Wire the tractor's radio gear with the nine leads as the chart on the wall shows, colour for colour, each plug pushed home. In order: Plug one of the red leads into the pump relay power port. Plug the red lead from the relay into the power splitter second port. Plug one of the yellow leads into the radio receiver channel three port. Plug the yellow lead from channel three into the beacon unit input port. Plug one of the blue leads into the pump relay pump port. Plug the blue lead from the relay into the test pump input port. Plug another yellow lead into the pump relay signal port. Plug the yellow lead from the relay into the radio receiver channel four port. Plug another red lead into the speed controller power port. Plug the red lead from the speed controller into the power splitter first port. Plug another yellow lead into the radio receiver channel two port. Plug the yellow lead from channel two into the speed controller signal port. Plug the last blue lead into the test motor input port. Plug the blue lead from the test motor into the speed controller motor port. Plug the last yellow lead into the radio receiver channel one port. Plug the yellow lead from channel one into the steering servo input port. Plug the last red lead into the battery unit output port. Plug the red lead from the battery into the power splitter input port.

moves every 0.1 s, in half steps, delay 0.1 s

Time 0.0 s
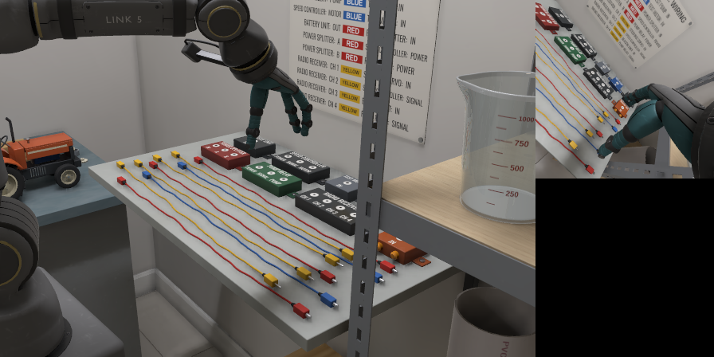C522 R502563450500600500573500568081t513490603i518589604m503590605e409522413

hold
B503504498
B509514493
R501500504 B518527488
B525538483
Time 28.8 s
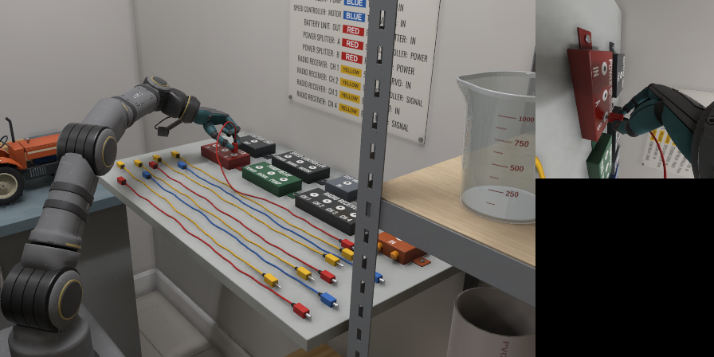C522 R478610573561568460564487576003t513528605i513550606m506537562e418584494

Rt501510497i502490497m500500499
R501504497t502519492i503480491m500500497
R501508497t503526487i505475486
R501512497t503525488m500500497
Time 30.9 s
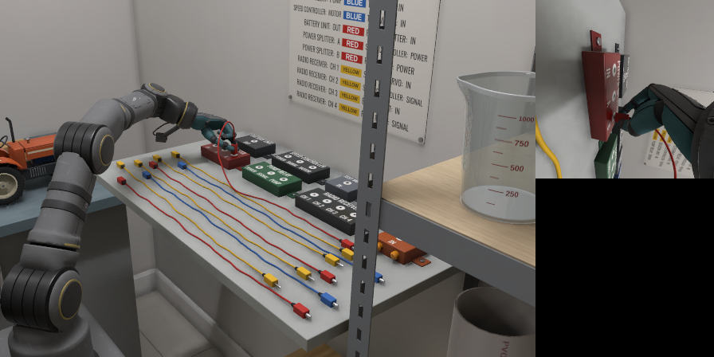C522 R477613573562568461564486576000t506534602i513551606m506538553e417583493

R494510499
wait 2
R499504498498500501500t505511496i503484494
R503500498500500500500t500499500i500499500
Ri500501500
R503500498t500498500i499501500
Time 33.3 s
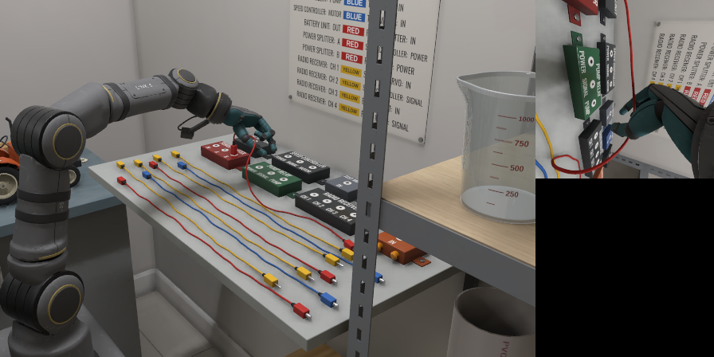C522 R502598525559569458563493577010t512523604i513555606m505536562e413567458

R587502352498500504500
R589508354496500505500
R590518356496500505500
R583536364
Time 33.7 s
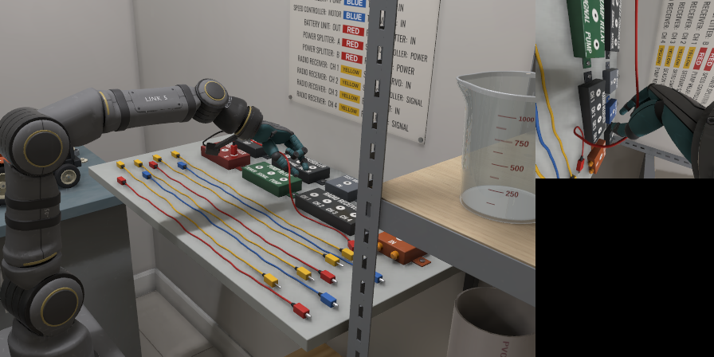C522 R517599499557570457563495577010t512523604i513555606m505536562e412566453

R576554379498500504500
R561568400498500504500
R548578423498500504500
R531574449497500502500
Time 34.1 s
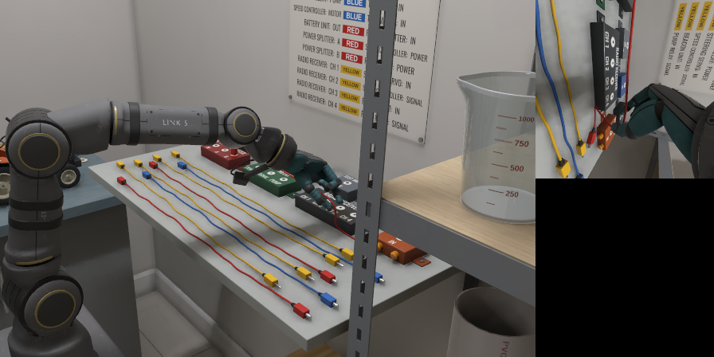C522 R530608479555571456563498577010t513523604i513555606m505536562e416567453

R517564472
R508544487498500501500
R504530495
hold
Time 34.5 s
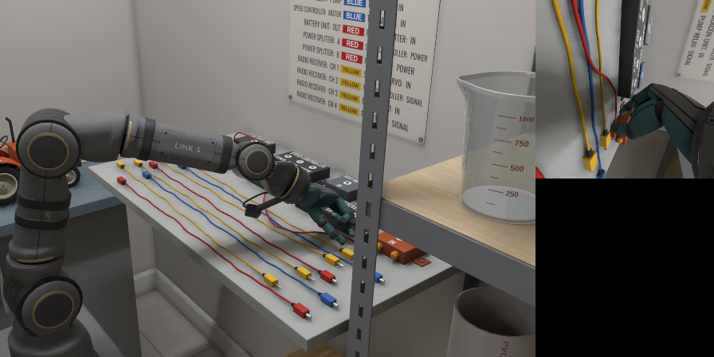C522 R533618474555571455563500577010t513523604i513555606m505536562e418567455

R500506500
hold
hold
hold
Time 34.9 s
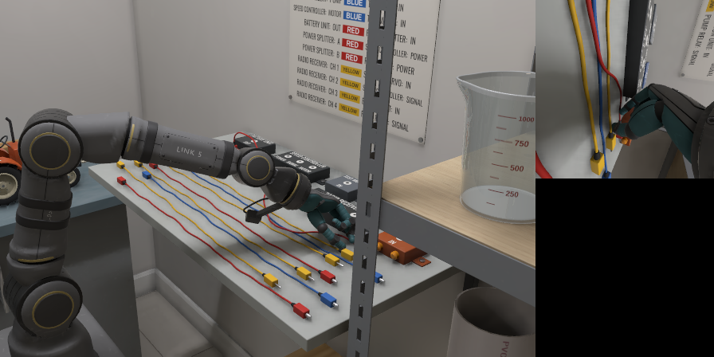C522 R533620474555571455563500577010t513523604i513555606m505536562e418567455

hold
R501502502i500499499
hold
hold
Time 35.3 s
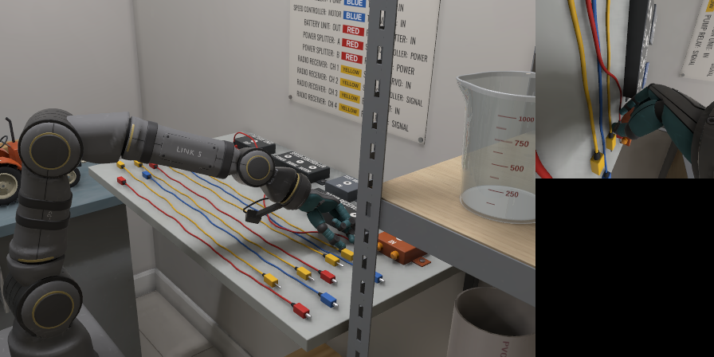C522 R533620474555571455563500577009t513523604i513555605m505536562e418567455

hold
hold
R502486499
R507472496
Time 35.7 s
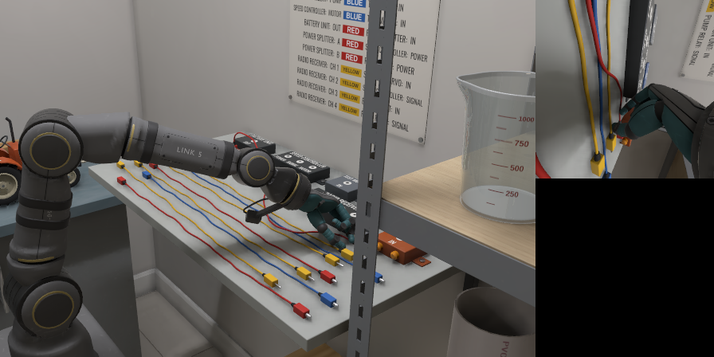C522 R533619474555571455563500577009t513523604i513555605m505536562e418567455

R521462484500506500500
R536466472500510500500
R540482469500514500500
R532498476500514500500
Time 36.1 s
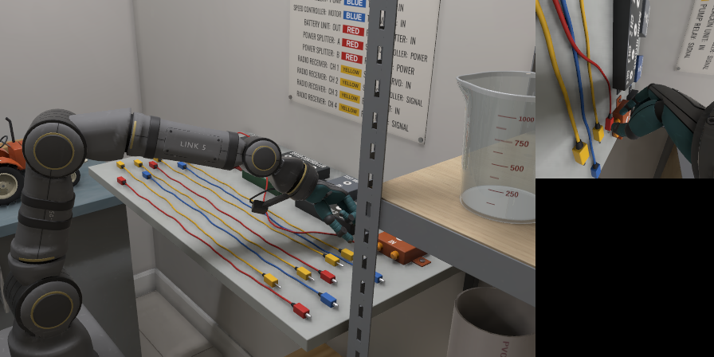C522 R537614470552571453567500574009t513523604i513555605m505536562e421568456

R520508487
R510512493
hold
hold
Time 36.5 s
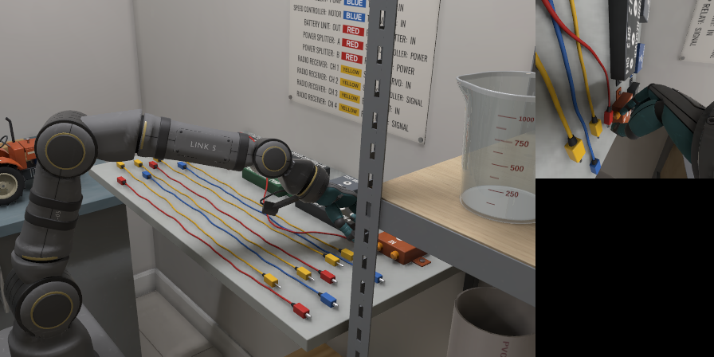C522 R540616469550571451570500571009t513523604i513555605m505536562e423568457

hold
R500500500
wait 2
R503502501500498500500
R503504501500494500500
R503510501500492500500
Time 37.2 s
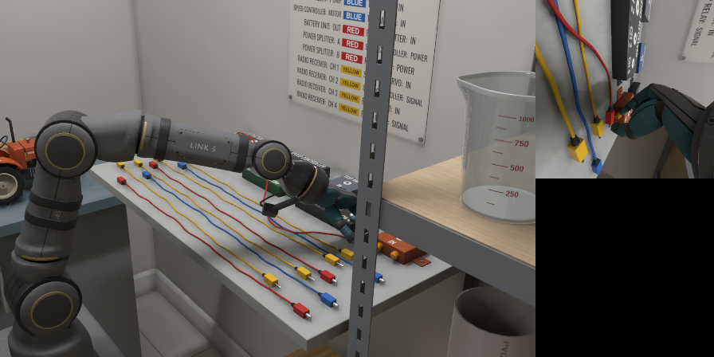C522 R540616469551571451569500572009t513523604i513554605m505536562e423568457

R502514499500492500500i500501501
R502518499i500502501
R502516499
R501514502
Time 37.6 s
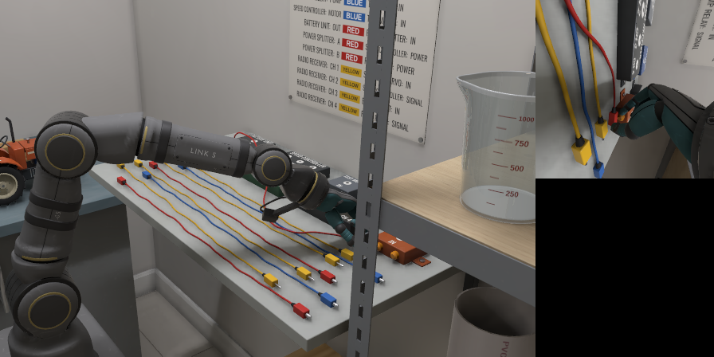C522 R540618469553571453567500575009t513523604i513554605m505536562e424569457

R501510502
hold
Ri499502500
R502502499
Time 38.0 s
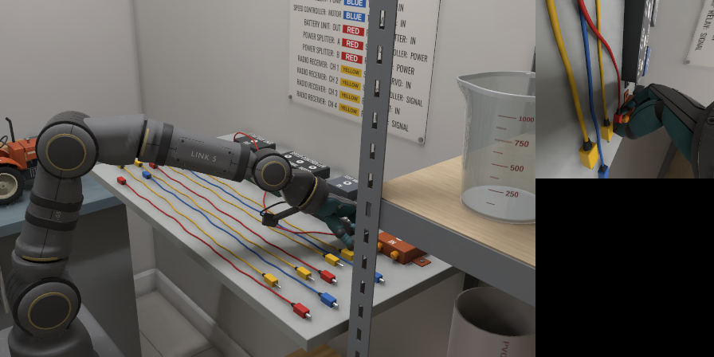C522 R540620469553571453566500575009t513523604i513554605m505536562e424569457

hold
Ri499503501
hold
Rt500504500i500498500
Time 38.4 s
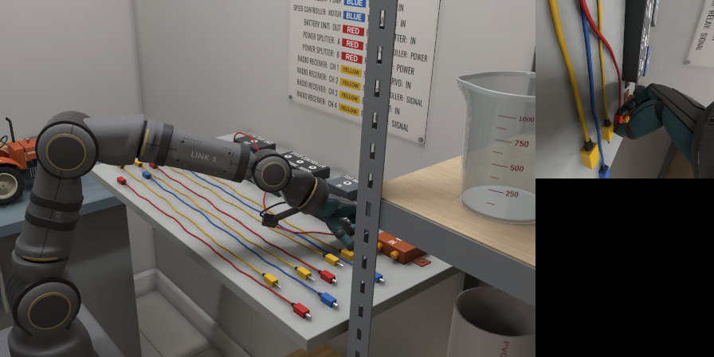C522 R540620469553571453566500575009t513523604i513555606m505536562e424569457

Rt500505500i501495500
Ri501494500
Rt500504500i501495500
Rt500501500i500498500
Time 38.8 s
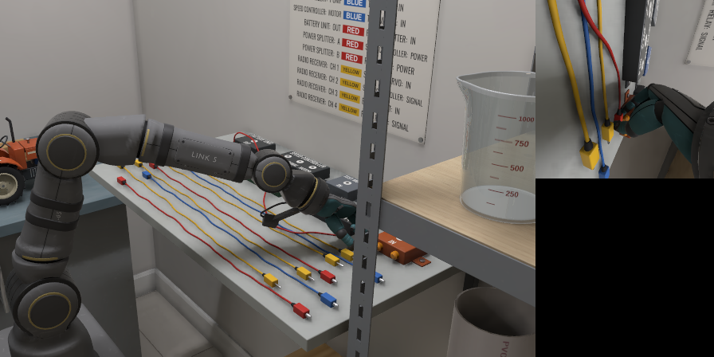C522 R540620469553571453566500575004t513527605i513551606m505536562e424569457

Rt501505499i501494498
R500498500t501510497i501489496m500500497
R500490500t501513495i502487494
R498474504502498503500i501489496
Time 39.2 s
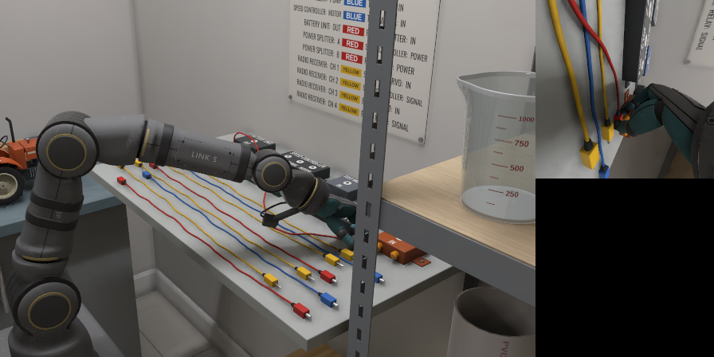C522 R540619469553571453567500575001t513528604i513548605m505536560e424569457

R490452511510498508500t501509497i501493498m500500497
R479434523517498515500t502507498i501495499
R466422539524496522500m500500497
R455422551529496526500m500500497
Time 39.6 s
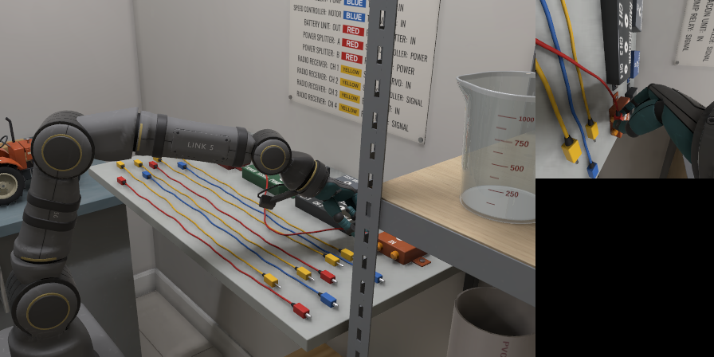C522 R537610472548578460566499575002t513529604i513549605m505537557e422568455

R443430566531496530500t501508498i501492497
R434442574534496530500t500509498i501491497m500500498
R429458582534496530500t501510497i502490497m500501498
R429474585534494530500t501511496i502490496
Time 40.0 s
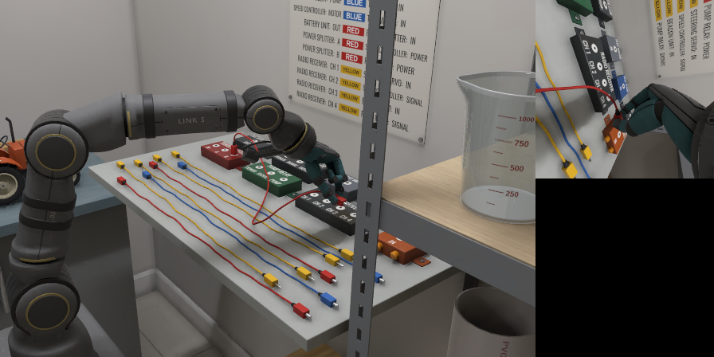C522 R525600485534591477564495576000t513530604i514547605m505537554e420567455

R429486585532494531500t502512496i502489496m500501498
R429494585532494531500t502513495i502488495
R429498585532496531500
R430500586534496530500i501487495
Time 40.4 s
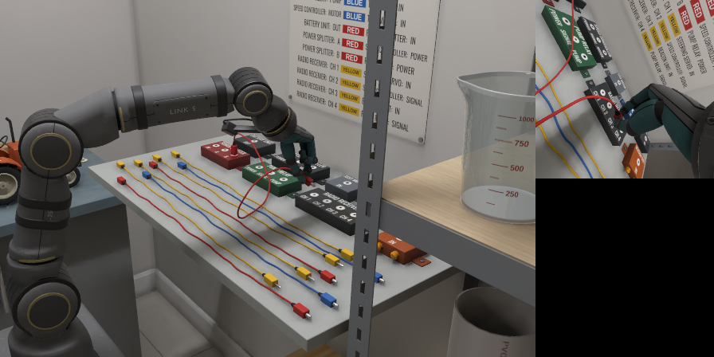C522 R512598500517598496563492577000t512531603i516547605m505538553e417567454

R433500587534496530500
R434500589532496531500
R435500590532496531500
R440500591532496531500
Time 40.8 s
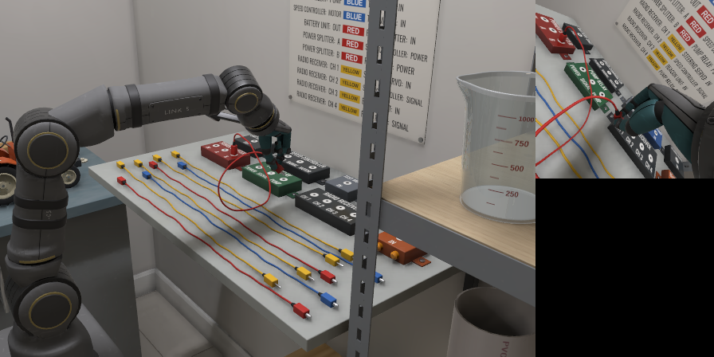C522 R500598516499599516563488577000t513531603i513547605m505538553e416567455

R444502594534496530500
R452502598534494530500
R466502601534496530500
R483506602534496530500
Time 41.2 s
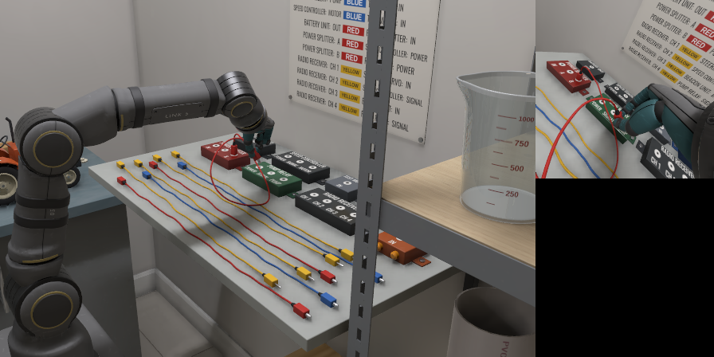C522 R490598534481592535563485576000t513531603i513547605m505538553e418567457

R508516593534496530500
R527530578534496530500
R537544557533496529500
R536548536528496525500
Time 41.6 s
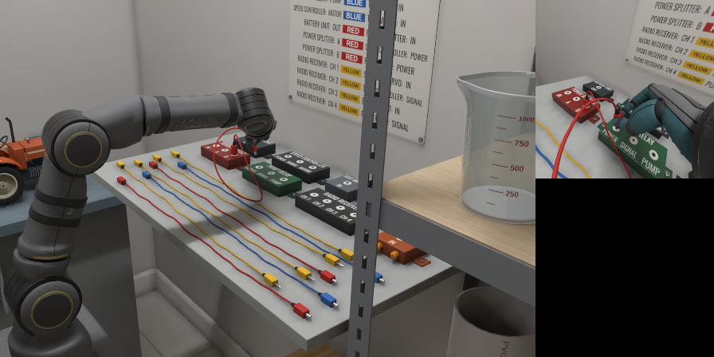C522 R492602549464578550564482574000t513531603i513547605m505538553e427571464

R525542520521498517500
R514528507514500510500t501511497i502487495
R506516501508500505500t501506498i501491497
R503506501504500502500t501504499i501494498
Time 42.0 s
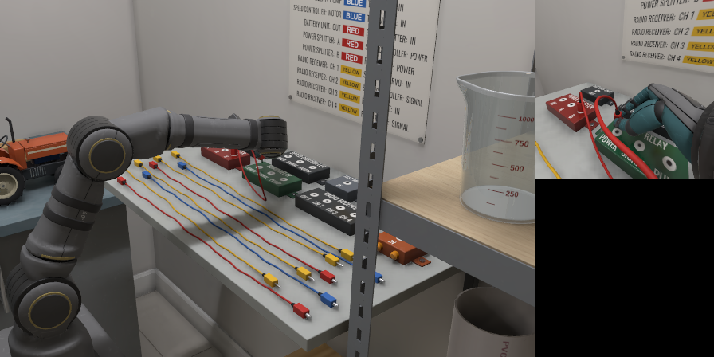C522 R495608552457570557565480573000t513531604i513547605m505538553e432573465

Rm500500501
hold
hold
hold
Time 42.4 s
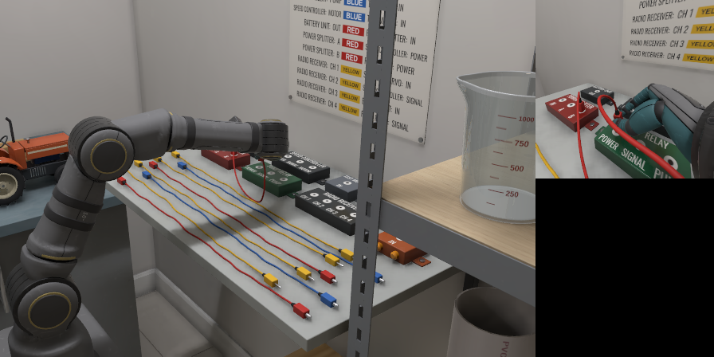C522 R495608552457569558565480573000t514530604i513548605m505538553e433573466

hold
R501500497498500508500t500509497i501491496
R502502499495500518500t501511497i502489496
R502502499494500523500t501512496i502488495
R502504499492500524500i502488496m500500499
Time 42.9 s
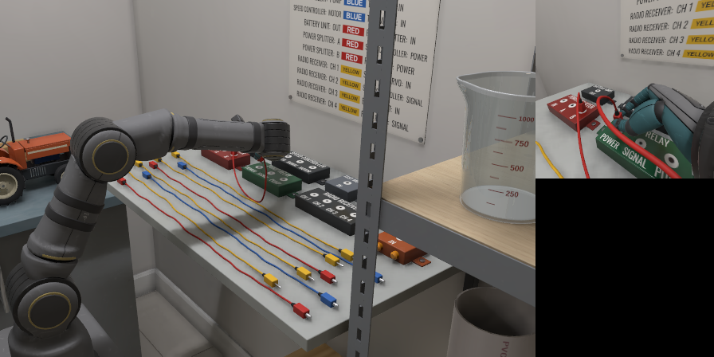C522 R495608552451567556567487573001t513530604i513548605m505538553e434574466

R500502500492500524500
R500504500494500523500
R500504500495500515500
R502506499498500508500
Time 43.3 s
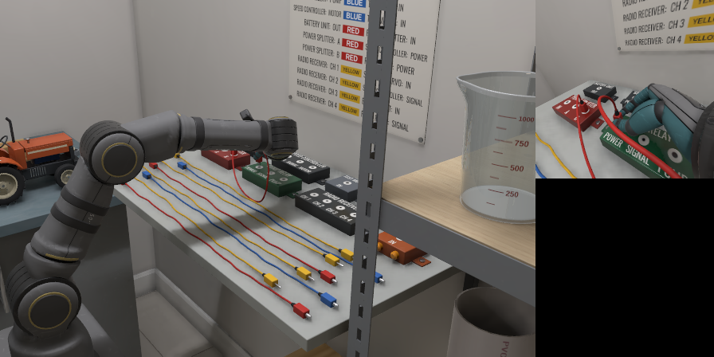C522 R495609552443562553568499574001t513530604i513549606m505538553e437576468

R501508497
R502510499
hold
R500506500i503485494
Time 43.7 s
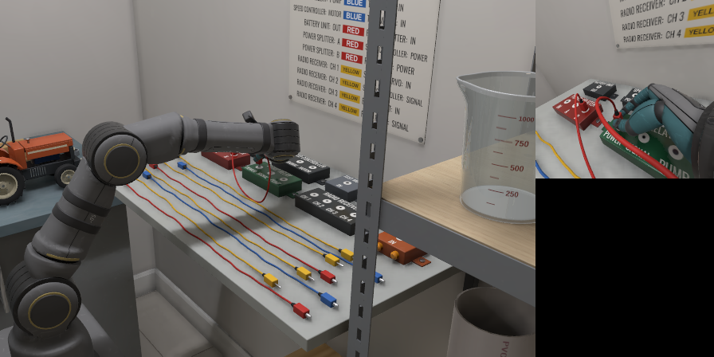C522 R495610551442561553567500574001t514530604i513549606m505538553e437576468

Rt500515494i503482492
Rt501518493i504480491
Rt501521491i502478489
Rt502524489i503477488
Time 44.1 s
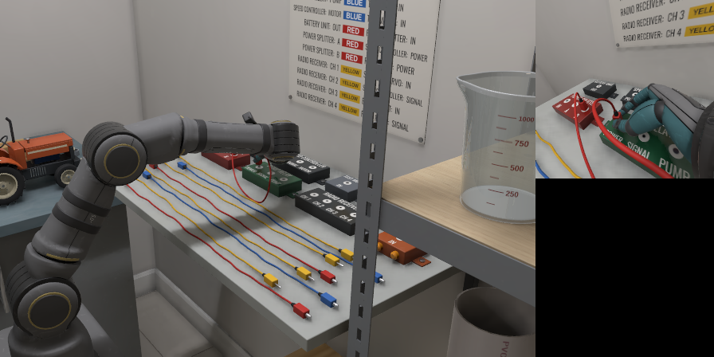C522 R494610551442561553567500574001t513529604i513548605m505538552e437576468

Rt503526488i505475487
R502504499
R503508501
R502512503
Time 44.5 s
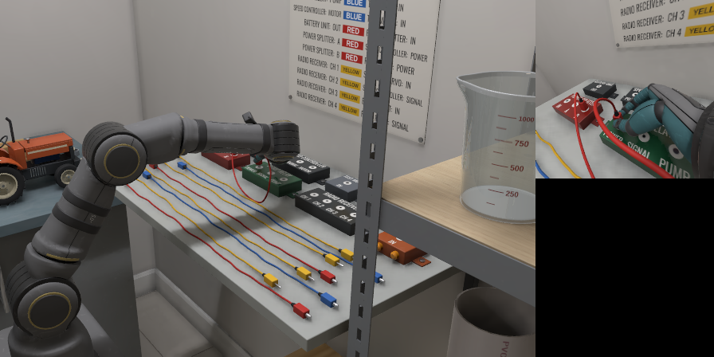C522 R495610551442561553567499574000t513530604i514548605m505538552e437576468

R501516502
R501520502
R500522500
R500524500
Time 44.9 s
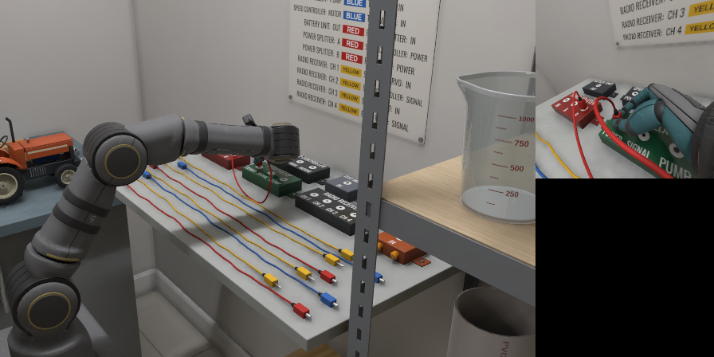C522 R495612551442561554568499574000t514530604i514548605m505538552e438577468

R498526501
R497520499
hold
R498518501
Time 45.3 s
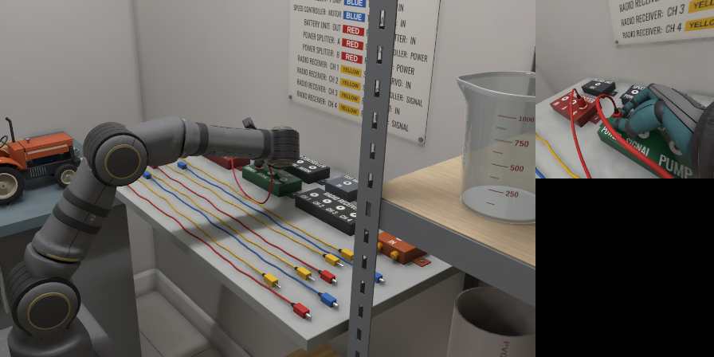C522 R495613551442561554568499574000t516531604i514549606m505538552e438577468

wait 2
R500508500t500514495i502484494
R502502499500500500500t500501500i500498500
R502500499t500499500i500501500
Rt500499500i500501500
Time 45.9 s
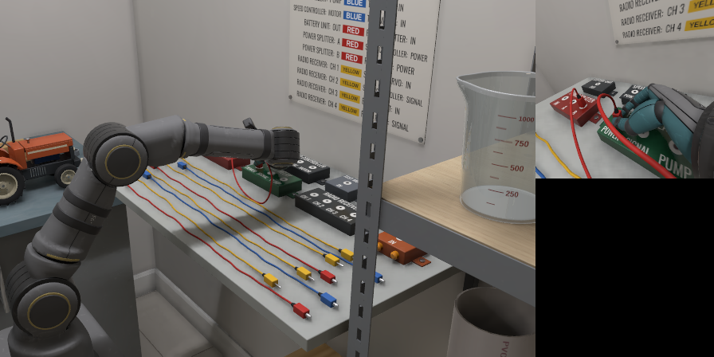C522 R495613551442561554568499574001t516530604i514551606m505538552e438577468

Rt499498499i500501499
R503498501t500498499i500502499
R505488497t498495500i499504499m500500502
R507474493m500499506
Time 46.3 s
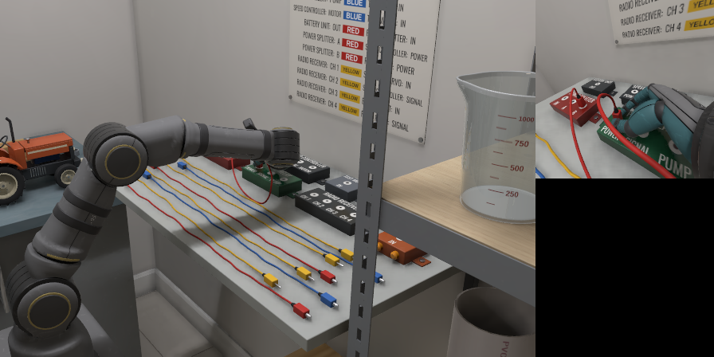C522 R495613551442561554568499574005t516528603i514552605m505538552e438577468

R504448488500502500500t497497501m500499504
R491424487499502498500m500498504
R465410494496504498500i500499500m500500504
R434408505496506498500i500499500m500500504
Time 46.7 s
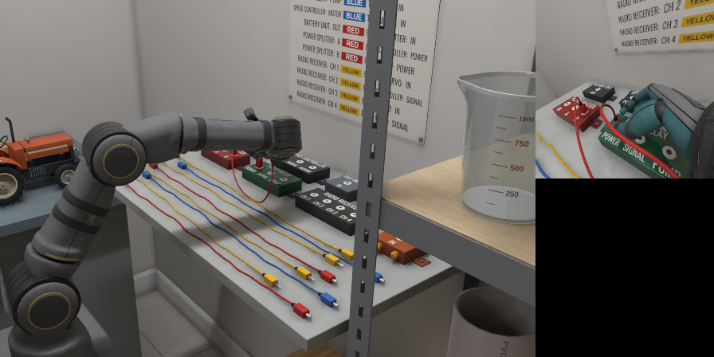C522 R495604549443562554568499573009t513524604i513556605m505536558e435575466

R403420523496508498500m500501503
R381436537495508496500m500500502
R373464554495508496500t500499500m500500502
R373490566495508496500
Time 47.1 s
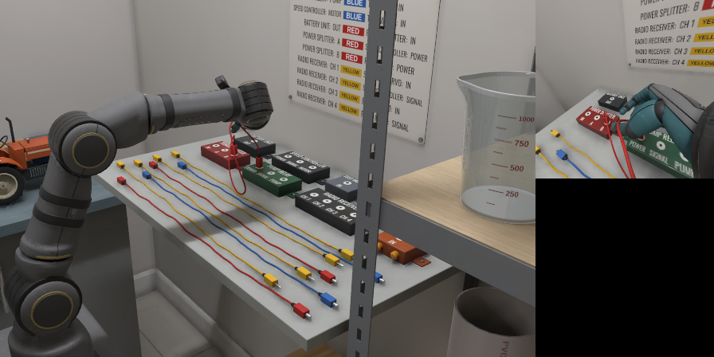C522 R478591554447564555572499570009t513524604i513555605m505536561e421568461

R380522580495508496500
R389548589495508496500
R399574597495510496500
R409592598495510496500
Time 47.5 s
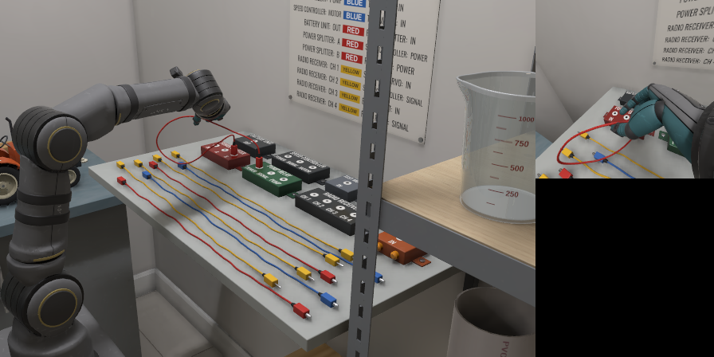C522 R458595568451567556575500566010t513523604i513555605m505536562e415567461

R425598587495508496500
R442596569495508496500
R463582546
R479566526498506497500
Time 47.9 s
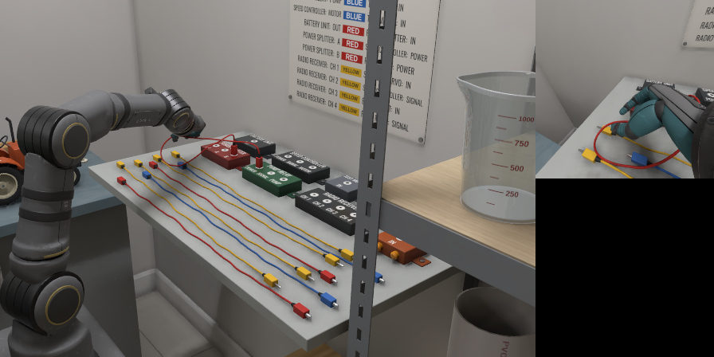C522 R445612582455570556578500562010t513523604i513555605m505536562e416569467

R492548513499504498500
R498530504
R503516501
R502506499
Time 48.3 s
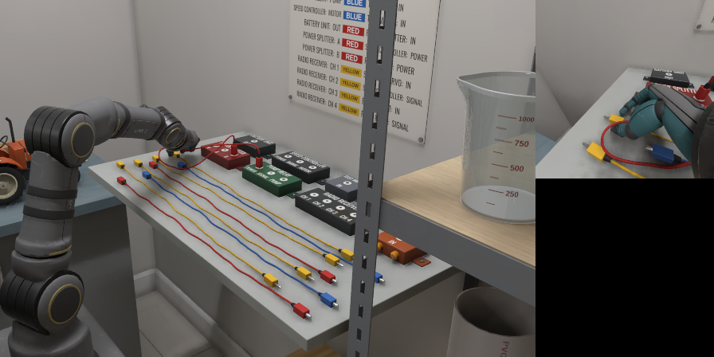C522 R443620585457571556580500561010t513523604i513555605m505536562e416570469

R502502499
Rt499501500
hold
R502500499
R507492493
R515480483
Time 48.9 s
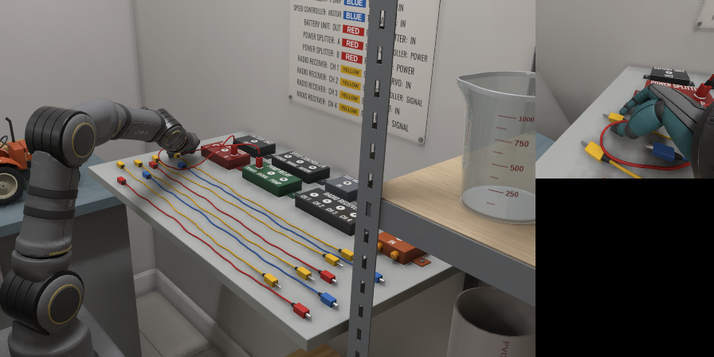C522 R443620584457571556580500561009t513524604i513555605m505536562e416569469

R525464465
R533454448
R539448436
R538446434
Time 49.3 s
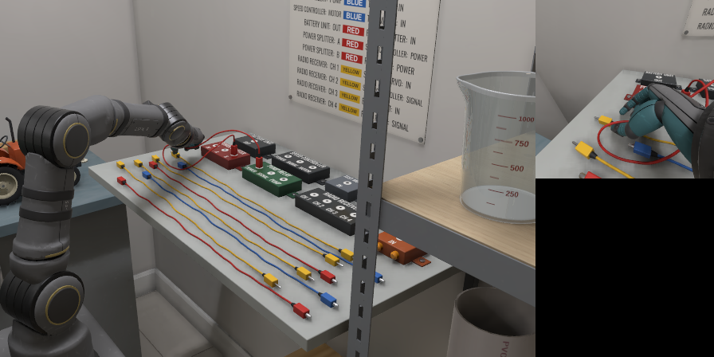C522 R448613577457571556580500560009t512524604i513555605m505536562e414568463

R534452442
R525464455
R516480473
R508490487
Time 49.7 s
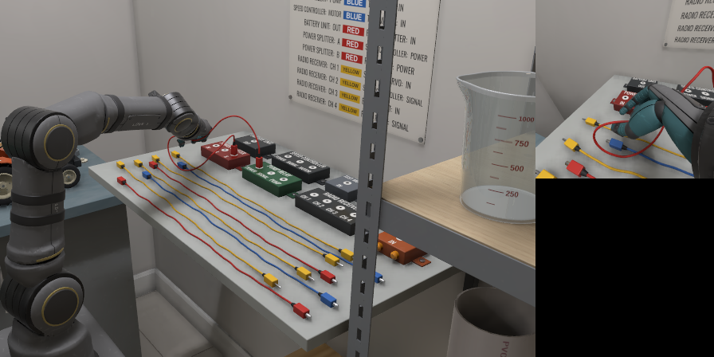C522 R453606568457571556580500561009t512524604i513555605m505536562e412567458

hold
hold
hold
R500488500491500494500
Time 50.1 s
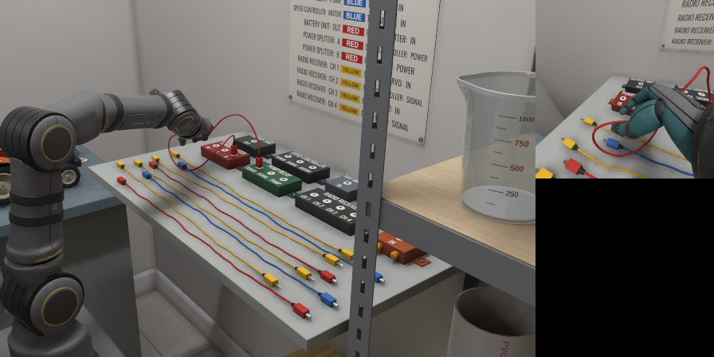C522 R453606568457571556580500561009t512524604i513555605m505536562e412567458

R500472500480498484500
R506448494465498472500
R517428482455500465500
R533420462449502459500
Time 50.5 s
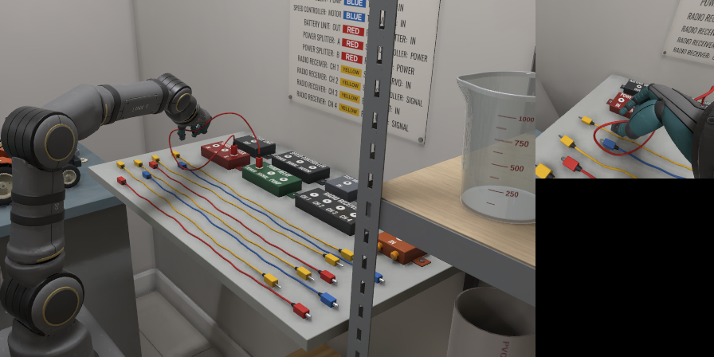C522 R454599567467584543579500562009t512524604i513555605m505536562e412567460

R548426442446502457500
R562444424446500457500
R573462407444500458500
R580478395444500458500
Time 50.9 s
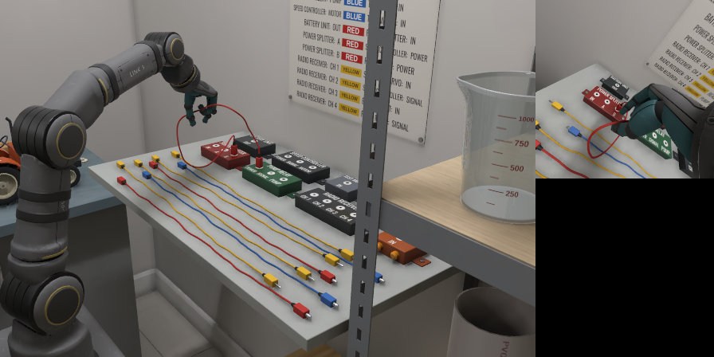C522 R464589554491599513579499562009t512524604i513555605m505536562e415568463

R582490392443500456500
R584498390443498456500
R585502389444498458500
R585504389445498460500
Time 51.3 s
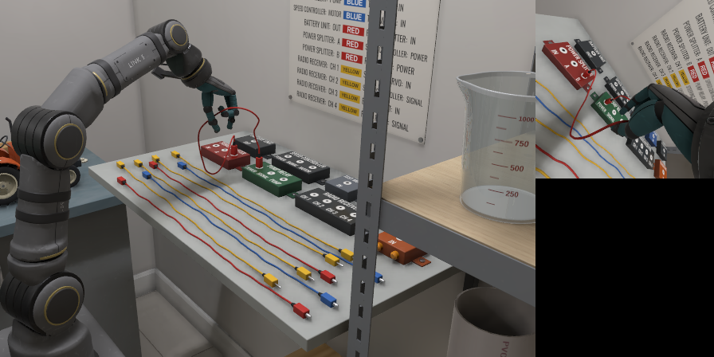C522 R479587535517597481578499562009t512524604i513555605m505536562e414567461

R585506389449500462500
R587506388454498466500
R586506387459498470500
R588504386466498477500
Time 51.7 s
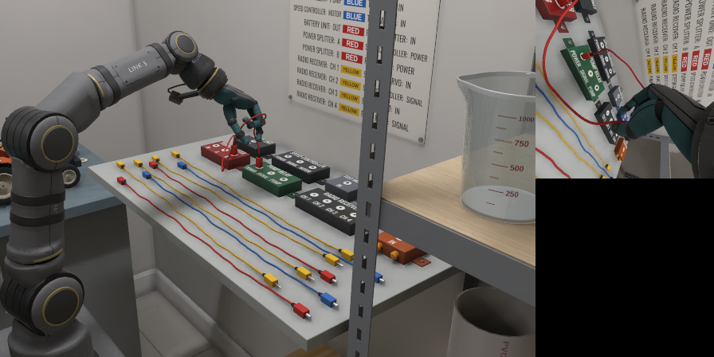C522 R495588515536582456578499563009t512524604i513555605m505536562e412566457

R588504386474500481500
R589510384481500486500
R588518383489500490500
R589534377
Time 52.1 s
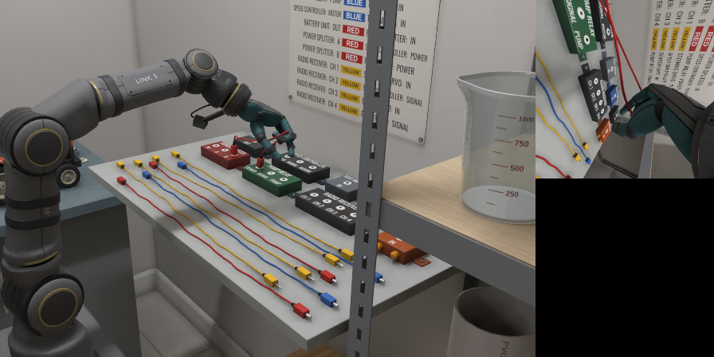C522 R509590496544571446577501564010t512524604i513555605m505537562e411566453

R592550371501502497500
R592572363
R579594394
R564602418
